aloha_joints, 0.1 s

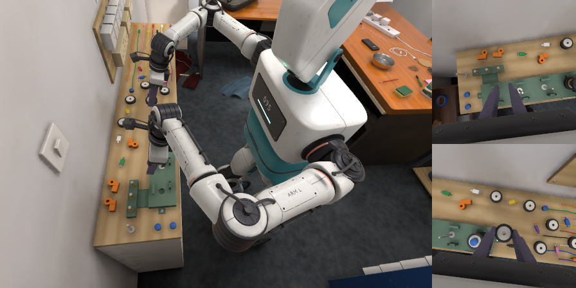R joints 100 66 -97 114 -99 81 -124, 474 -322 922, 26 -4 -97, -14 -99 1, 46. L joints 101 17 -96 94 86 -81 70, 507 15 945, 26 -4 -96, -14 -99 1, 26. Torso joints 326. Base. Camera 460 404 1617, -23 -53 -82, -96 26 10
[1.763, 0.295, -1.669, 1.635, 1.500, -1.412, 1.214, 0.20, 1.739, 1.160, -1.702, 1.990, -1.721, 1.422, -2.160, 0.36, 0.326, 0.000, 0.000, 0.000]

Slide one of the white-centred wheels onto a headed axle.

[1.744, 0.389, -1.683, 1.609, 1.491, -1.388, 1.097, 0.20, 1.740, 1.029, -1.693, 2.013, -1.719, 1.444, -2.009, 0.28, 0.326, 0.000, 0.000, 0.000]
